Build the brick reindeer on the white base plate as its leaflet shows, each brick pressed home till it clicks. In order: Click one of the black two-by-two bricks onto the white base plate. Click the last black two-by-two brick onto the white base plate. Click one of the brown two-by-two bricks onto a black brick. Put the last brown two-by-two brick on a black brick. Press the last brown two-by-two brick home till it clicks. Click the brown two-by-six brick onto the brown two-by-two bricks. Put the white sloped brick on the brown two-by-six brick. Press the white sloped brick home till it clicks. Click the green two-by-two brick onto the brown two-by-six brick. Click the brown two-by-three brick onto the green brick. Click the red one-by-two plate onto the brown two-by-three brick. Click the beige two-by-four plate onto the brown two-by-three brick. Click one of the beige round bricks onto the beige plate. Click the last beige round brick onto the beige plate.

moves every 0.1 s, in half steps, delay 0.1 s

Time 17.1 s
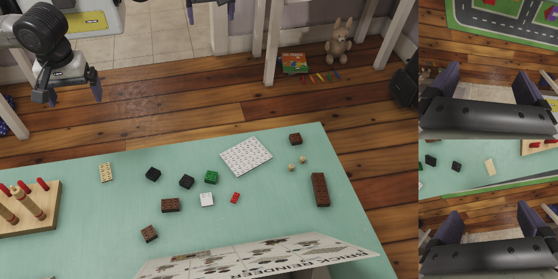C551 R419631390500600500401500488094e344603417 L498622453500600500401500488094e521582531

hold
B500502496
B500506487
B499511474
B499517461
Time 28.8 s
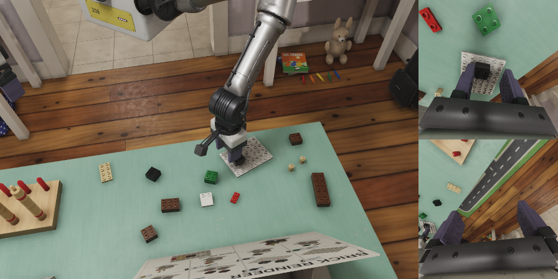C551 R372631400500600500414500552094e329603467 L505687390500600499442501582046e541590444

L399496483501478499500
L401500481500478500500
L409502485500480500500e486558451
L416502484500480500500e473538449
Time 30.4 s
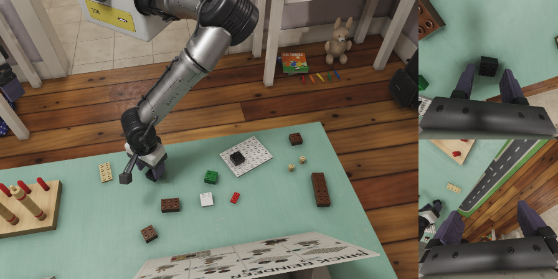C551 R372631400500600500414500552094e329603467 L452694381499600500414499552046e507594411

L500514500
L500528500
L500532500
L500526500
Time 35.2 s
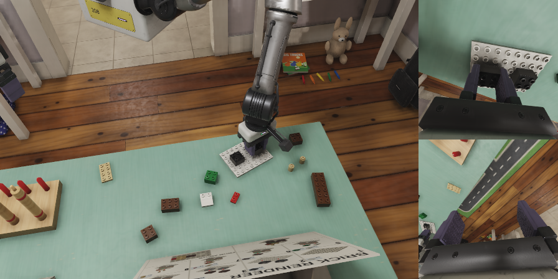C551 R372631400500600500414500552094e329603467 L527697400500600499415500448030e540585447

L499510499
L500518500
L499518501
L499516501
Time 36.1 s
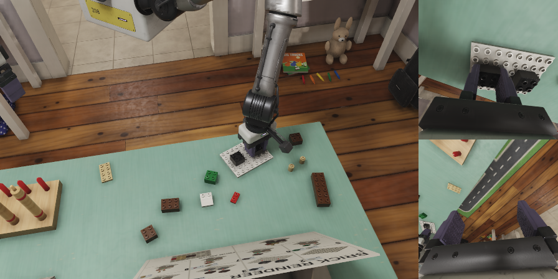C551 R372631400500600500414500552094e329603467 L527698400500600500415500448030e540586446

hold
hold
L501498499
hold
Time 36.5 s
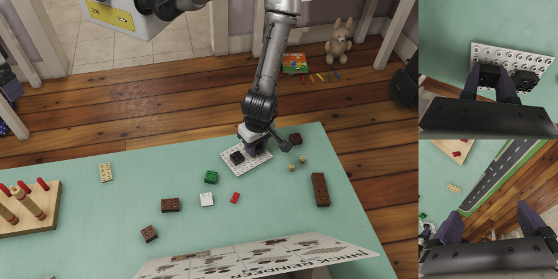C551 R372631400500600500414500552094e329603467 L527698400500600499415500448030e540585446

hold
L500502500
L500502500500500500516
L500502500
hold
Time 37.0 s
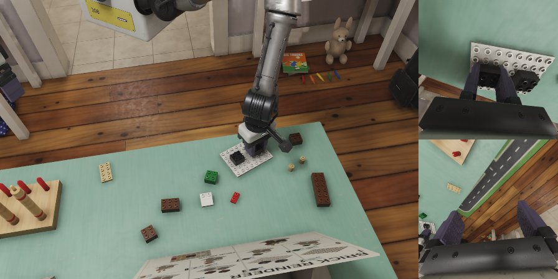C551 R372631400500600500414500552094e329603467 L527698400500600499415500448030e540585446

hold
hold
hold
hold
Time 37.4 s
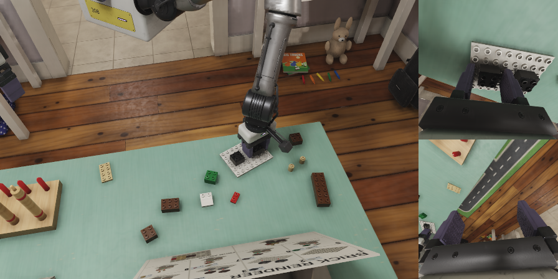C551 R372631400500600500414500552094e329603467 L527698400500600499415500448046e540585446

hold
L503476500
L510452502500502500500
L532436509500510500500
L558438518500520500500
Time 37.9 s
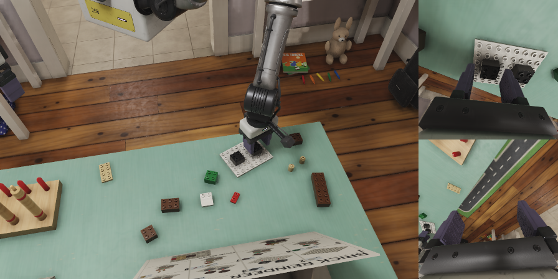C551 R372631400500600500414500552094e329603467 L529692401500600499414500449046e539582449

L584464525500528500500
L596498530501532499500
L597524531501534499500
L589532528500530500500
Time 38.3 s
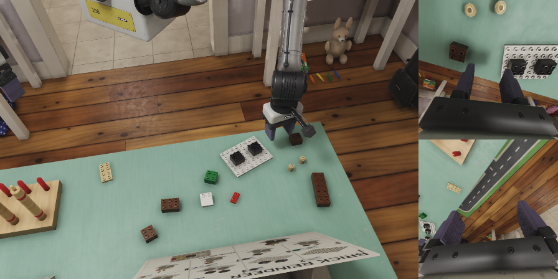C551 R372631400500600500414500552094e329603467 L546686406500600500405500467046e544580461

L567538521500522500500
L543536512501514499500
L518524505501508499500
hold
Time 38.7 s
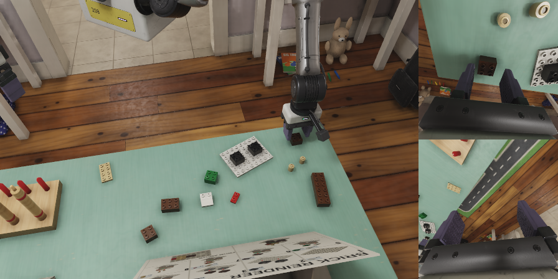C551 R372631400500600500414500552094e329603467 L559694410500600500402500481046e549587465

hold
hold
L501512499
L501526499
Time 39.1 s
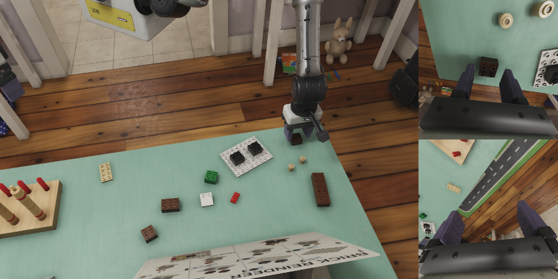C551 R372631400500600500414500552094e329603467 L559694410500600500402500482046e549588465

L499532499
L500526500
L500516500
hold
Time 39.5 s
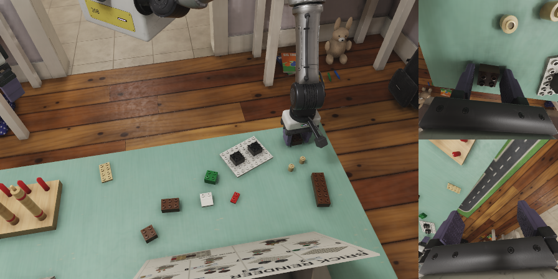C551 R372631400500600500414500552094e329603467 L559700410500600500402500482046e550591462

hold
L500498500500500500460
L500500500500500500460
L500500500500500500460
L500500500500500500460
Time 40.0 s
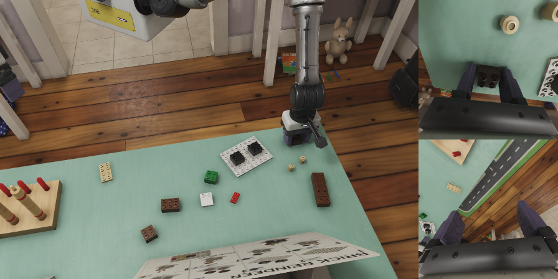C551 R372631400500600500414500552094e329603467 L559700410500600500402500482039e550592462

L500500500500500500465
hold
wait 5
L493480498500498500500
L482462495500494500500
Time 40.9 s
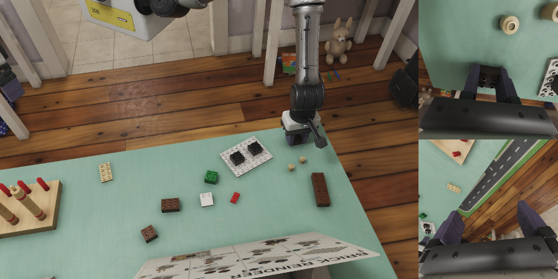C551 R372631400500600500414500552094e329603467 L559700410500600500402500482030e550592462

L460456488500486500500
L435462481500478500500
L416472475500474500500
L409482473500470500500e471472464
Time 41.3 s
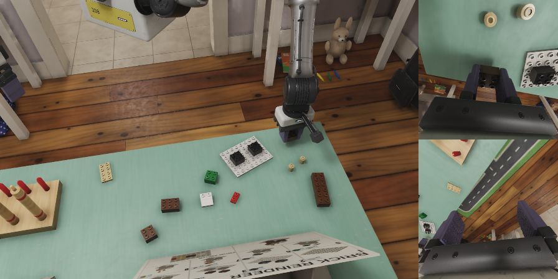C551 R372631400500600500414500552094e329603467 L551692407501600500404501473030e547585462

L412490474499470501500e471480459
L419496475499472501500e474488459
L437508481500480503500
L458516489501486501500
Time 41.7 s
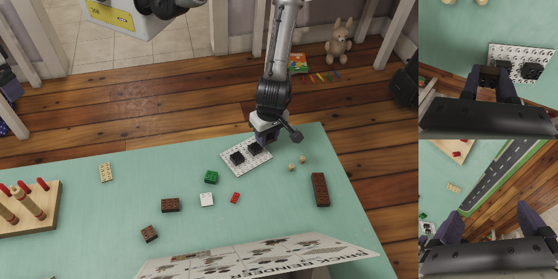C551 R372631400500600500414500552094e329603467 L533690402501600499412500453030e541581454

L479514495
hold
L500502500
hold
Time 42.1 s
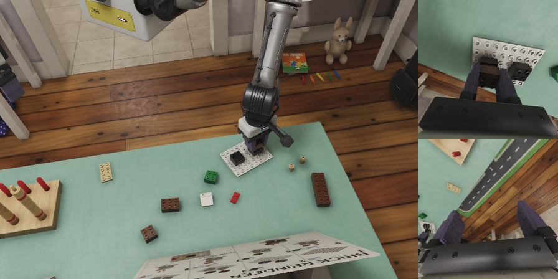C551 R372631400500600500414500552094e329603467 L527692400500600500415500448030e540582450

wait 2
L500502500
hold
L501504499499500499500
hold
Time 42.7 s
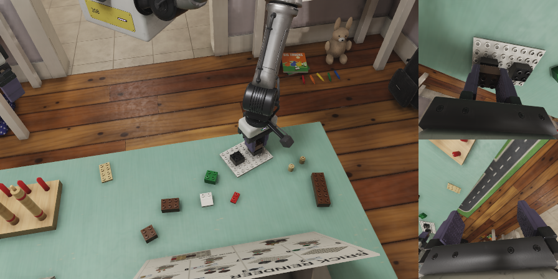C551 R372631400500600500414500552094e329603467 L527692400500600500415500448030e540582450

L500504500
L501506501
L501512501
L501518501
L500522503
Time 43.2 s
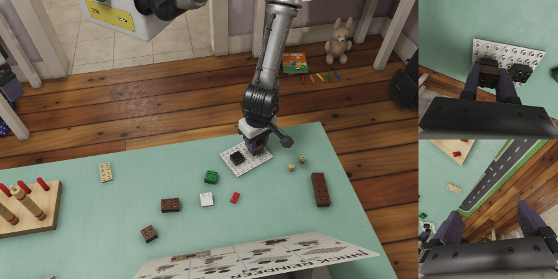C551 R372631400500600500414500552094e329603467 L527693400500600500415500448030e540583449

L500526503
hold
L500524503
L500516503
L500506503
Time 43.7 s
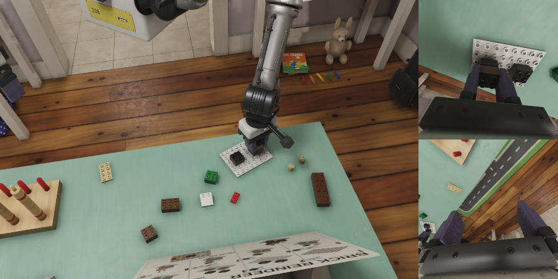C551 R372631400500600500414500552094e329603467 L527693400500600500415500448030e540583449

L500504503
hold
hold
hold
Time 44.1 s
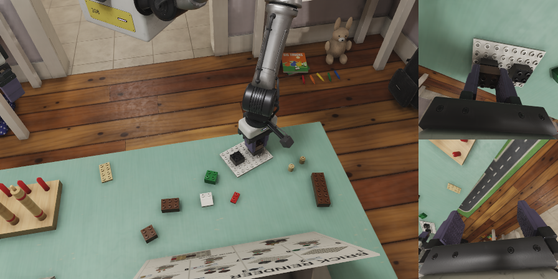C551 R372631400500600500414500552094e329603467 L527693400501600499415500448030e540583449

L500500503
L500496503
hold
hold
hold
